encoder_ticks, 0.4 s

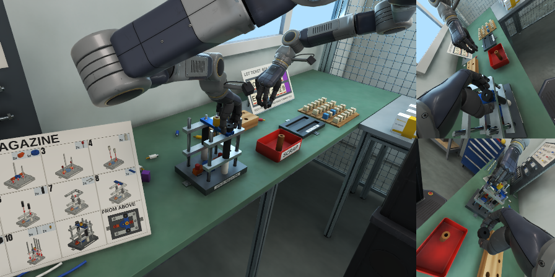R joints 64 66 -109 72 113 -61 -92, 436 -260 190, 0 0 -100, 2 100 0, 21, tips 14 29 124, 25 67 126, 5 64 124, -10 43 56, -22 42 50. L joints 40 57 -112 96 61 -39 -12, 382 -1 199, 0 1 -100, -26 97 1, 37, tips 15 -21 124, 24 -73 126, 6 -73 125, -10 -40 65, -21 -39 59. Torso joints 808. Base. Camera -126 557 608, 62 -58 -52, -66 -75 5
2776,2801,811,2865,3330,1352,998,21,14,29,124,25,67,126,5,64,124,-10,43,56,-22,42,50,2501,2701,777,3137,2745,1606,1913,37,15,-21,124,24,-73,126,6,-73,125,-10,-40,65,-21,-39,59,808,0,0,2048

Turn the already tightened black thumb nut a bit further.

2781,2870,824,2950,3356,1270,969,7,16,41,120,23,58,123,6,60,123,-10,43,56,-21,41,51,2610,2445,801,3231,2214,1390,2396,26,15,-25,124,24,-67,126,6,-68,125,-10,-40,66,-21,-39,59,808,0,0,2048
